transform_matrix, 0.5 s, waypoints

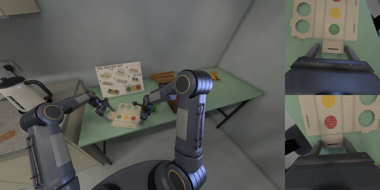R 461 -138 18, 10 23 -97, 91 -41 0, 72. L 566 93 19, -21 -45 -87, -91 41 0, 88. Camera 53 -24 671, 70 -21 -69, -29 -96 0
right matrix: 0.401 0.910 0.102 0.461 0.882 -0.414 0.226 -0.138 0.248 0.000 -0.969 0.018; gripper: 0.072
left matrix: -0.357 -0.910 -0.210 0.566 -0.790 0.414 -0.452 0.093 0.499 0.004 -0.867 0.019; gripper: 0.088

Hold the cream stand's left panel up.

right matrix: 0.414 0.910 -0.032 0.463 0.907 -0.416 -0.062 -0.132 -0.070 -0.004 -0.998 0.026; gripper: 0.061
left matrix: -0.357 -0.911 -0.209 0.566 -0.790 0.413 -0.453 0.093 0.498 0.004 -0.867 0.019
